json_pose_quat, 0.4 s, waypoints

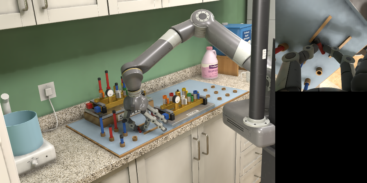R 332 499 916, 16 -7 -99, -45 -89 -1, 12, tips 0 -20 175, 30 123 158, 0 15 177, -30 122 159. Camera -887 789 1502, 92 -23 -31, -27 -96 -9
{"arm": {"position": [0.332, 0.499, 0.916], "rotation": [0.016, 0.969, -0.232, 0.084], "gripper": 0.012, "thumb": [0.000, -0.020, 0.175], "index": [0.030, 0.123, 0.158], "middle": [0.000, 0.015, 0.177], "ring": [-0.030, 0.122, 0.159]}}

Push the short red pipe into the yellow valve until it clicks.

{"arm": {"position": [0.331, 0.501, 0.916], "rotation": [0.023, 0.946, -0.312, 0.082], "gripper": 0.005, "thumb": [0.000, -0.016, 0.174], "index": [0.030, 0.110, 0.168], "middle": [0.000, 0.013, 0.177], "ring": [-0.030, 0.110, 0.169]}}
